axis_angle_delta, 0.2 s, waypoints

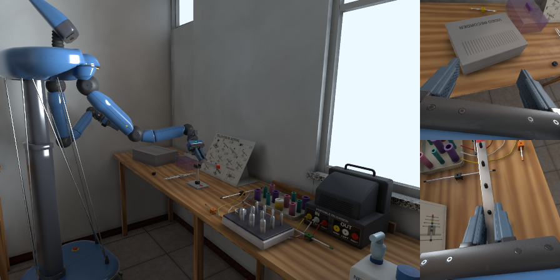R 527 -643 183, -19 -71 -68, -97 26 0, 17. L 503 215 284, 67 -46 -57, -57 -82 0, 94. Base. Camera -625 -1665 578, 76 63 -18, 64 -77 1

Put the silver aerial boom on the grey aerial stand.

right position: -0.1 -0.1 -0.3; rotation: 0.98 -0.20 -0.01 0.5; gripper: 0.0
left position: 0.0 0.0 0.0
base: 0.0 0.0 0.0
